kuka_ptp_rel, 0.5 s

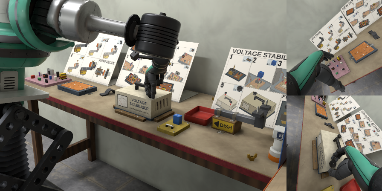R joints 72 76 -81 113 91 -43 -22, 461 -237 828, -1 -1 -100, 61 79 -1, 32, tips 15 23 124, 24 70 125, 6 70 126, -10 40 64, -22 39 59. L joints -1 46 45 125 61 -98 1, 389 452 981, 0 0 -100, -100 0 0, 96, tips 15 12 123, 21 -106 124, 4 -106 125, -13 -107 122, -28 -104 102. Torso joints 226. Base. Camera -419 -914 1192, 73 60 -32, 64 -77 1

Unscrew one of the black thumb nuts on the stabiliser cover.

R: PTP_REL {A1 -4.56, A2 -1.74, A3 1.96, A4 12.51, A5 -47.29, A6 -16.15, A7 76.02}
R: GRIP(31.7)
R: SET_ring({ring_x 0.0, ring_y 0.0, ring_z 1.2})
